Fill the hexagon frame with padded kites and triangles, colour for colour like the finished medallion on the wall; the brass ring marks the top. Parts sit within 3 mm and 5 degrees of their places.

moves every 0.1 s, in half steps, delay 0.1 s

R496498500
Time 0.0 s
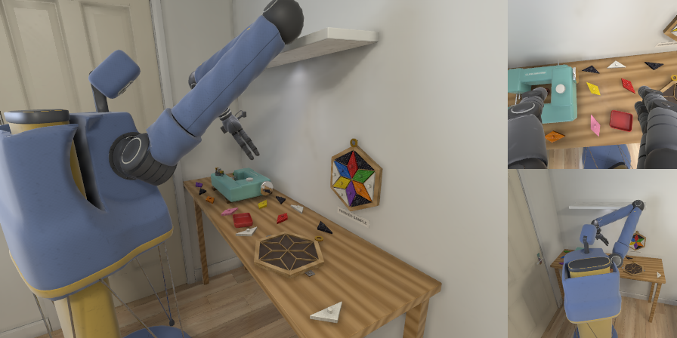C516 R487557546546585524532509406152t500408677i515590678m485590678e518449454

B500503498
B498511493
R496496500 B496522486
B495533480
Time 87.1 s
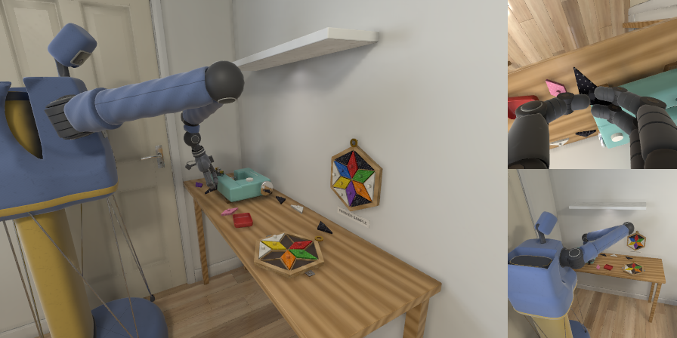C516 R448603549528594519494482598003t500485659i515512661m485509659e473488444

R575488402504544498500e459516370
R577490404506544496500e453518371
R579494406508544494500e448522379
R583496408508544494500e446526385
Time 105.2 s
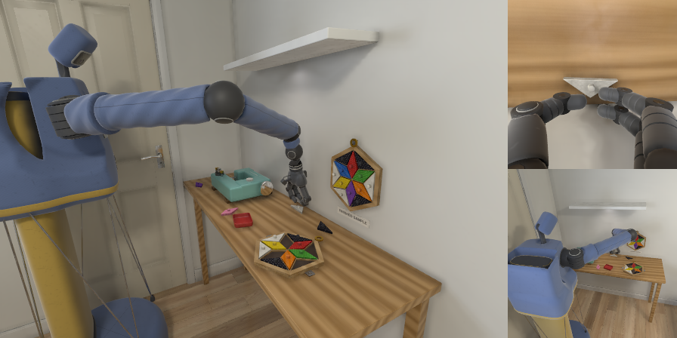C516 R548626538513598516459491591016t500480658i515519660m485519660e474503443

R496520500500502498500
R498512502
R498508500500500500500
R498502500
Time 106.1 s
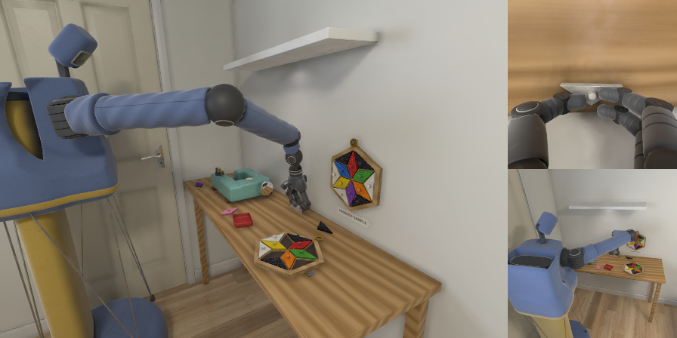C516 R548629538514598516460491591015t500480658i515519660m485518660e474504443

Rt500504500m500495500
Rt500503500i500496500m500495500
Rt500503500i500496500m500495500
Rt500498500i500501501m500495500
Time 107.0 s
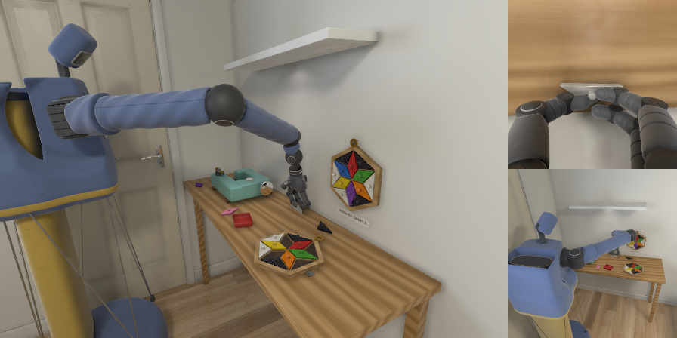C516 R548629538514598516460491591004t500485658i515513659m485510659e474504443

R496486500m500499500
R496470496500498500500i500497499
R495452490500496500500
R491432474496488494500t500503499m500499500
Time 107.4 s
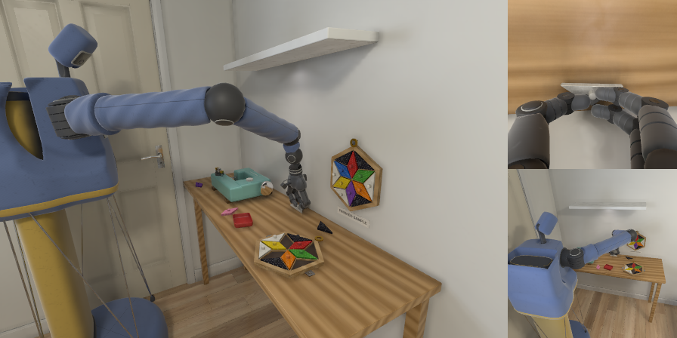C516 R548626537513598516459491591003t500485658i515514660m485509659e473501441

R486422453493480484500
R484424433489474473500e470458424
R480438417484470467500e461464410
R479452407478464465500e457476408
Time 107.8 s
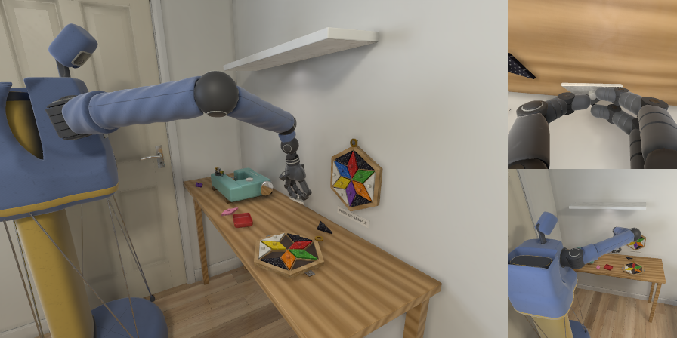C516 R546611526525596513445503584002t500486659i515514660m485508659e467493425

R477466401474462467500e457490412
R478474395473460475500
R478482389471460484500e449520407
R478488385470458492500e449528413
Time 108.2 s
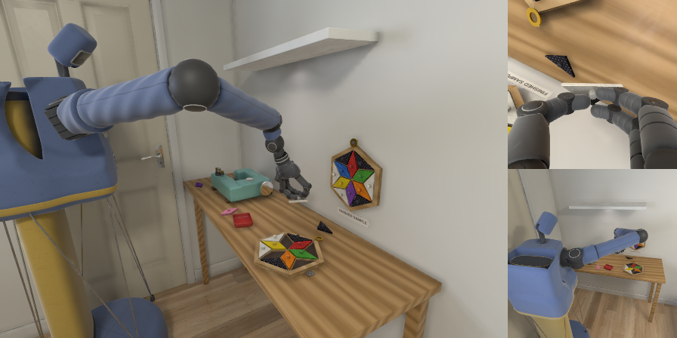C516 R542604504543590506428530562002t500486659i515514660m485508659e456492405

R478492385470458498500
R478496385470458500500
R478502387470456500500
R478510385470456502500e444542429
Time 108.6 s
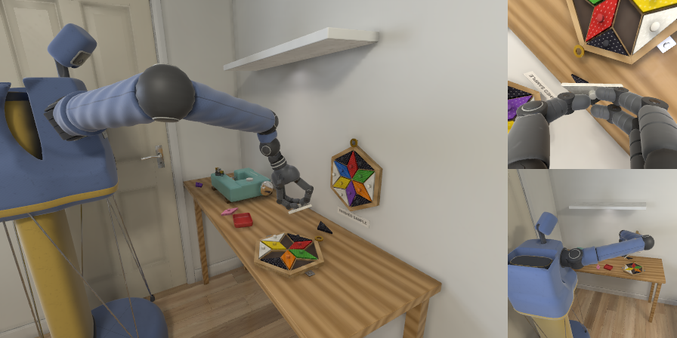C516 R538604479543590500414541530002t500486659i515514660m485508659e444497388

R480514385472458502500
R480520387477458511500
R484522395483458523500
R489522407492462534500
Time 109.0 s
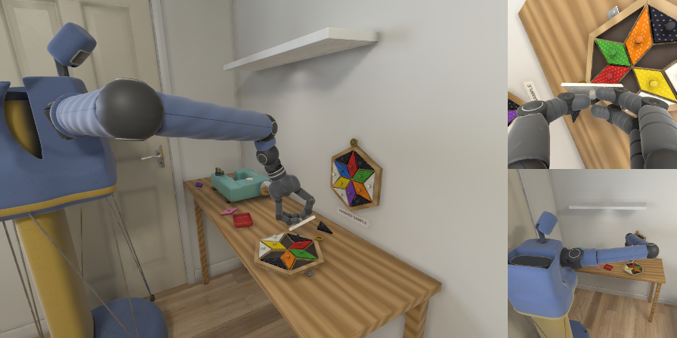C516 R534608455539592497408538494002t500486659i515514660m485508659e433504375

R492524421500468540500
R494526434506472542500
R495526444512474545500
R495526452514478543500e551486551
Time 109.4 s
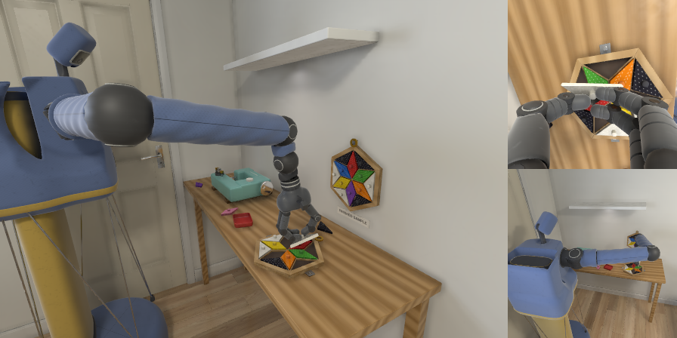C516 R532615438507600506405508470002t500486659i515514660m485508659e436504378

R496528458512482537500e557488559
R498528470509486526500e551496555
R495530478505490514500e536506540
R495520488502494506500
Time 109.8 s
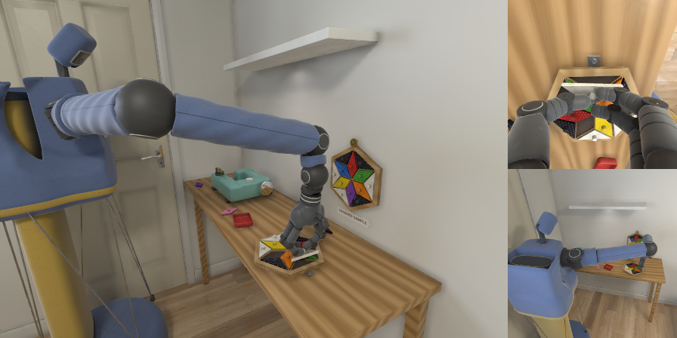C516 R531621431486598513409492460002t500486659i515514660m485508659e444503387

hold
R496498500500500500500
hold
hold
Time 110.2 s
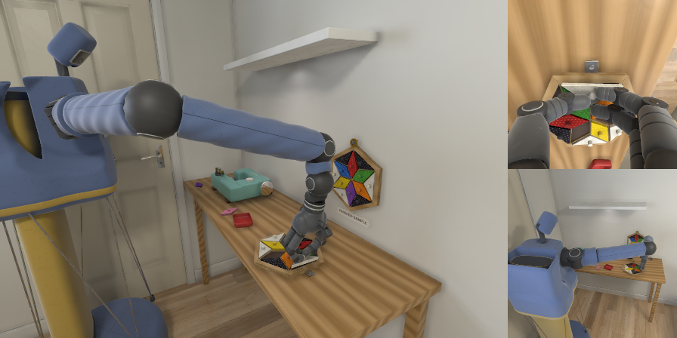C516 R531623430484598513409491459002t500486659i515514660m485508659e445503387

R498498502500498498500
R498500504500496494500
R496500504498496494500
R496500502
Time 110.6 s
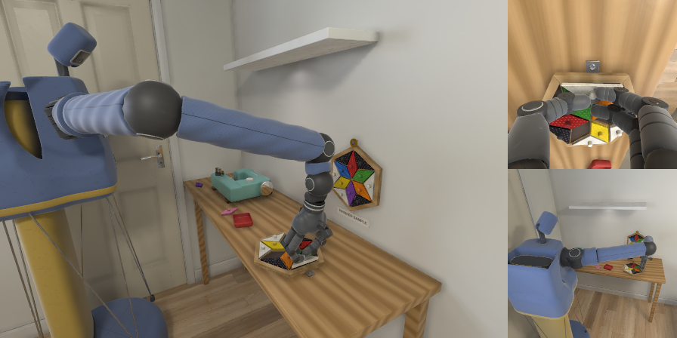C516 R531624430486598513410493457002t500486659i515514660m485508659e444503386

R496504504
R494508506
R494508504
R496504502
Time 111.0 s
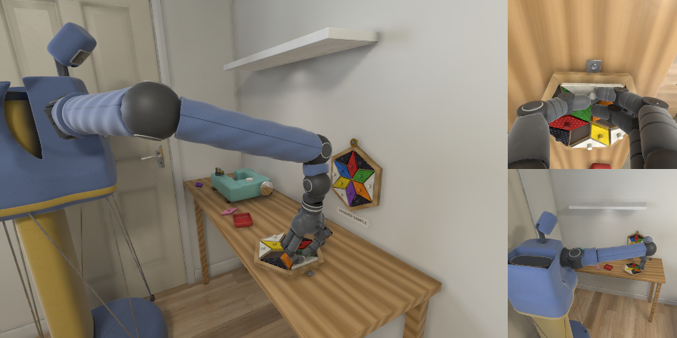C516 R531626431486598512410493457002t500486659i515514660m485508659e444504386

R498502500
R498502500
hold
R498498500
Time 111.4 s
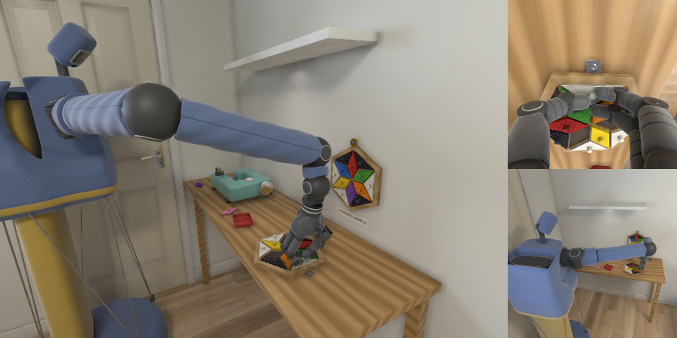C516 R531627431487598512410493457002t500486659i515514660m485508659e444504387

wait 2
Ri500496499
R496496500t500501499i500498499
R496494500t500499500i500501500
Rt500498500i500502500m500502500
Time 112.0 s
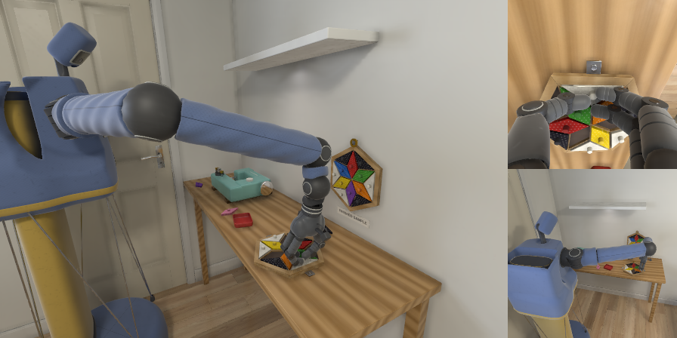C516 R531627431487598512410493457002t500486659i515514660m485508659e444504386

Rt500497500i500504500m500504500
Rt500496500i500504500m500506500
Rt500496500m500508501
Rm500507501
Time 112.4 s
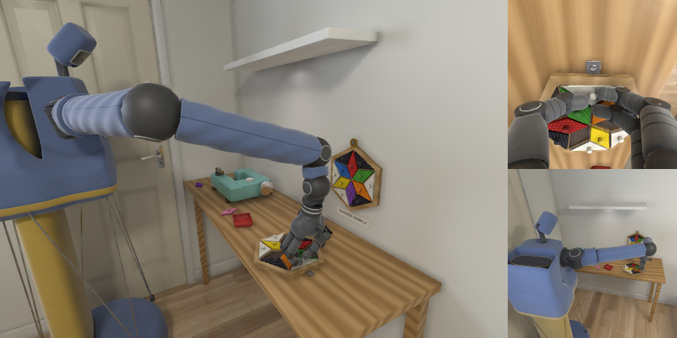C516 R531627431487598512410493457010t500482659i515518660m485513659e444504386

R498494502
R496492506
R491486510500502500500
R483476523500506500500
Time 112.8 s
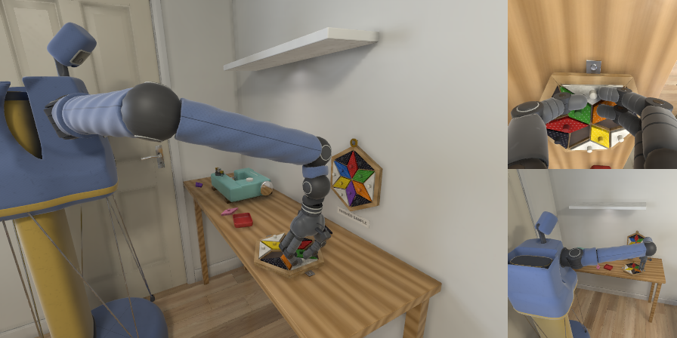C516 R530626432487598512410493457015t500480659i515518660m485518660e443504386

R474464539498508498500
R457460564494514492500
R444462581491518485500
R433466595491522477500
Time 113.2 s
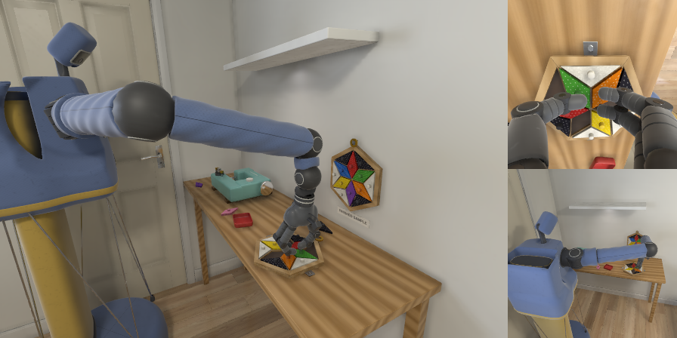C516 R524620441492599511407496464015t500480659i515518660m485518660e438504380

R428474600491522473500e470502470
R425480600494522472500e481502483
R426484602498522470500e490502491
R422488602500524472500
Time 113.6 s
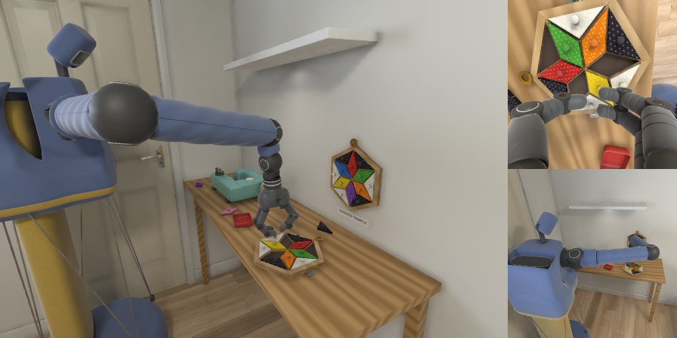C516 R510615461513599504403514479015t500480659i515518660m485518660e434505376

R420488604503524474500
R418490604507522478500
R418490606511522483500e538486540
R418492606513522487500
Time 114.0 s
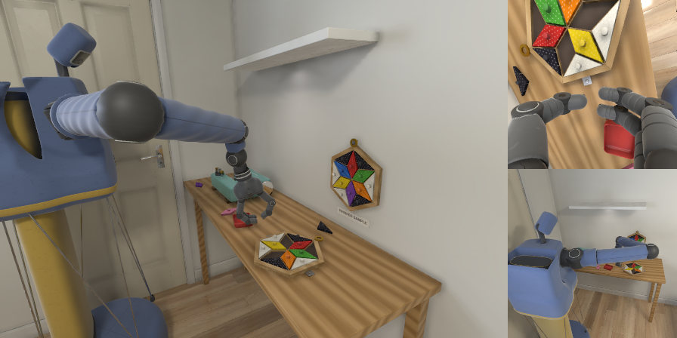C516 R495613483532595503405532496015t500480659i515518660m485518660e440503382

R418492608515520491500
R416494606516520497500
R418494606518520503500e558486577
R420494606518518509500e557478587
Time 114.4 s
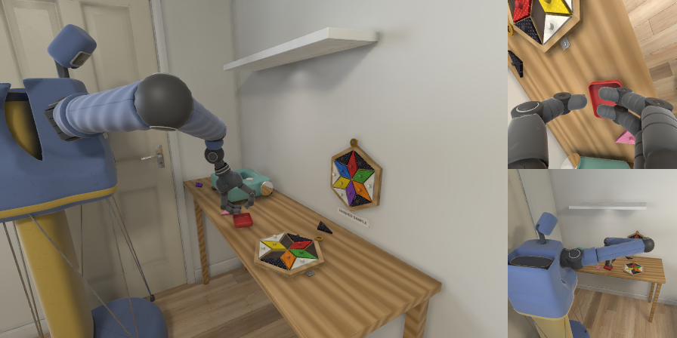C516 R478612505539592507408537514015t500480659i515518660m485518660e454499400

R420496606517518511500e557478597
R420496608515518513500
R422496608513518513500
R424496610513518513500e548488615
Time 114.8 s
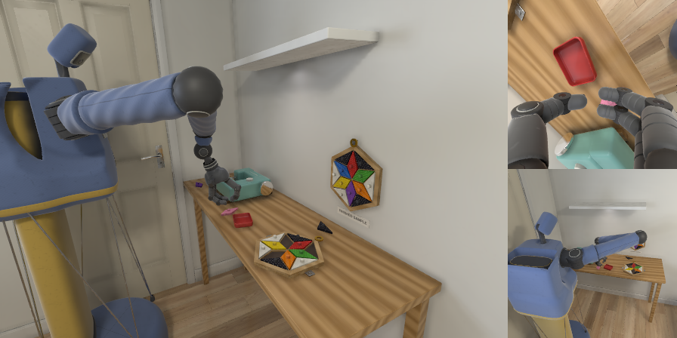C516 R462612528533593513409528530015t500480659i515518660m485518660e467494425

R424498610515520513500e542494620
R426498610515520511500e536496620
R426498612515518511500e530504620
R428500612515516511500e522508619
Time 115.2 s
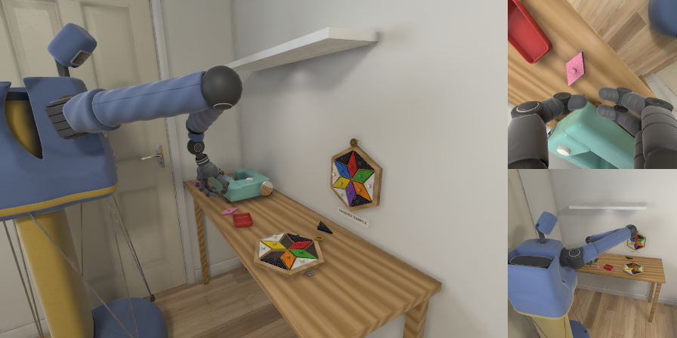C516 R446612551528594519413517545015t500480659i515518660m485518660e476492454

R430500614516516509500e515508623
R432502615518516507500e509516623
R434504617518516507500e506522616
R438504617513516511500e500522612
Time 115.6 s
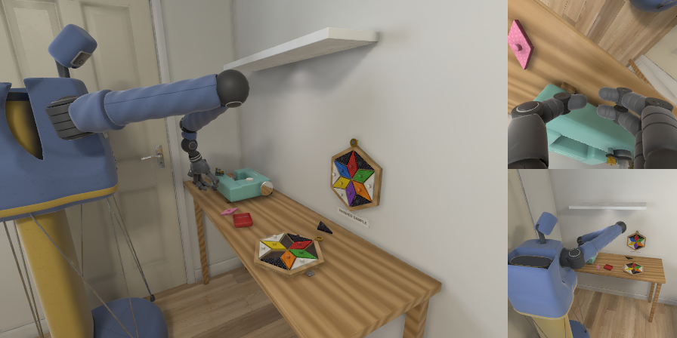C516 R432613576525593526418506557015t500480659i515518660m485518660e478493484

R442506619509516515500e494524610
R444506619505516518500e488518604
R445506621499516520500
R451508622491516520500
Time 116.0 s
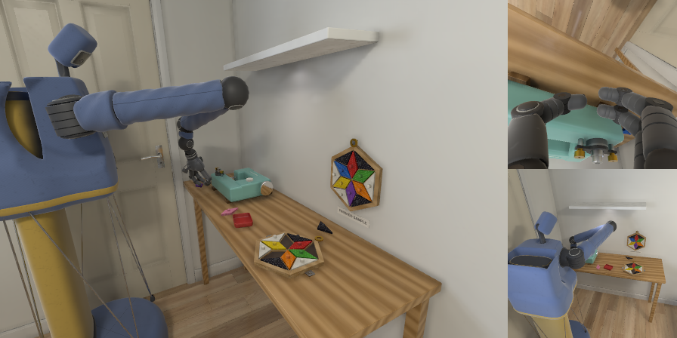C516 R420615601518594528426495567015t500480659i515518660m485518660e475496510

R455510622485516521500
R459514622481516521500e459518624
R466516618477514517500
R470520607475514513500e441498629
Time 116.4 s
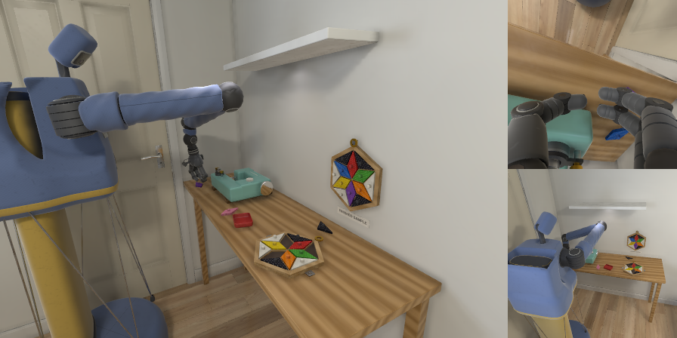C516 R410619629505599512436494577015t500480659i515518660m485518660e466499537

R473522591477512511500e438484617
R482520567486508505500e451492584
R490518544494506502500e469510550
R495512520
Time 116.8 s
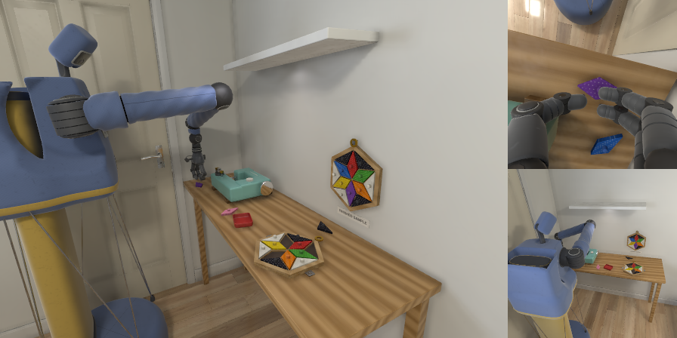C516 R406623643500600499442501581015t500480659i515518660m485518660e455498556

hold
hold
hold
R492508500502498500500
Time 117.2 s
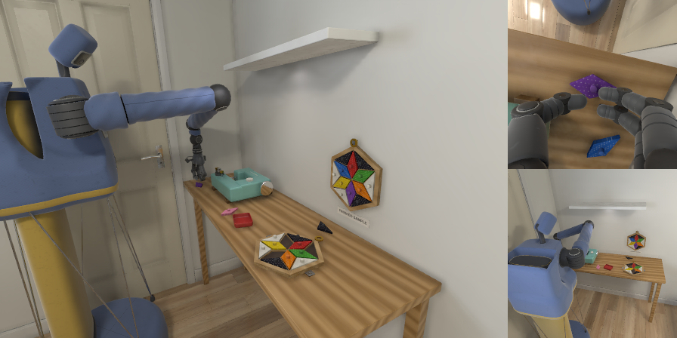C516 R406624644500600500442500582015t500480659i515518660m485518660e455498557

R490516499502496500500
R492520500
R496520500
R498518500
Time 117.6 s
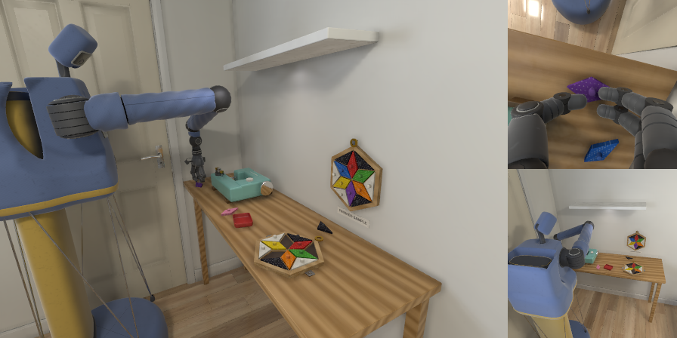C516 R405628644500600500441500581015t500480659i515518660m485518660e455501557

R498510500
R498504500
hold
hold
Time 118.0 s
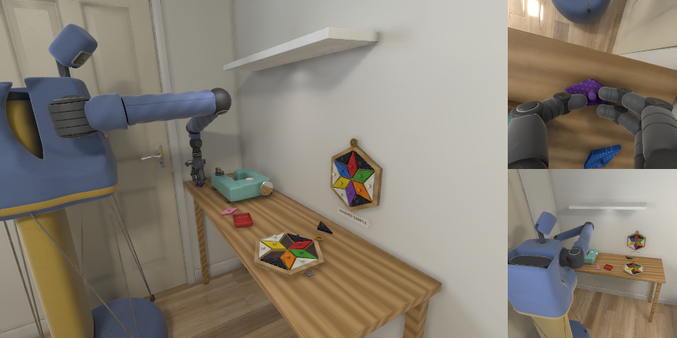C516 R405630644500600500441500581015t500480659i515518660m485518660e455503557

Rt500505500i500496500m500496500
Rt500506500i500495500m500495500
Ri500495500m500495500
Rt500504500i500495500m500495500
R496498502t500498500i500499500m500495500
